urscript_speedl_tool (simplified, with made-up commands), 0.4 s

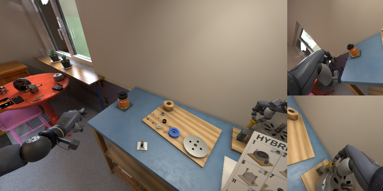R 553 424 379, 0 100 2, 10 -2 99, 2, tips 10 34 123, 16 59 124, 6 44 65, -10 42 58, -22 41 53. L -290 441 376, 7 82 57, -9 57 -81, 16, tips 17 -25 106, 17 -68 108, 6 -44 74, -10 -40 66, -22 -39 60. Base. Camera 618, 0 60 80, 100 0 0

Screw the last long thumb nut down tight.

right: speedl(in_tool([0.001, 0.000, 0.001, 0.01, 0.00, 1.54]), a=5)
right: rq_move(255)
right: set_thumb([0.001, 0.007, -0.004])
right: set_index([0.001, -0.007, -0.004])
right: set_middle([0.000, -0.001, -0.003])
right: set_ring([0.001, 0.002, -0.002])
right: set_little([-0.001, 0.003, -0.001])
left: speedl(in_tool([0.000, 0.000, 0.000, 0.00, 0.00, 0.00]), a=5)
left: rq_move(213)
left: set_thumb([0.000, 0.000, 0.000])
left: set_index([0.000, 0.000, 0.000])
left: set_middle([0.000, 0.000, 0.000])
left: set_ring([0.000, 0.000, 0.000])
left: set_little([0.000, 0.000, 0.000])
set_base([0.000, 0.000, 0.002])
